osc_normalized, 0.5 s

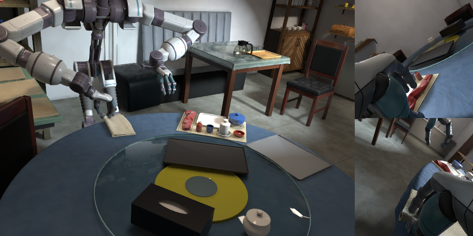R 516 -121 26, 1 10 -99, 6 99 10, 15, tips 21 40 153, 30 76 154, 6 76 154. L 516 265 124, 44 3 -90, -90 -5 -44, 56, tips 21 -20 153, 30 -96 154, 6 -96 154. Base. Camera 2048 -608 794, -76 48 -43, 49 86 9

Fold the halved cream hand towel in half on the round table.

[0.000, -0.016, -0.006, 0.000, 0.000, 0.000, 0.51, -0.001, -0.048, 0.000, 0.000, 0.035, 0.001, 0.000, 0.038, -0.001, 0.000, 0.000, 0.000, 0.000, 0.000, 0.000, 0.06, 0.000, 0.000, 0.000, 0.000, 0.000, 0.000, 0.000, 0.000, 0.000, 0.000, 0.000, 0.000]
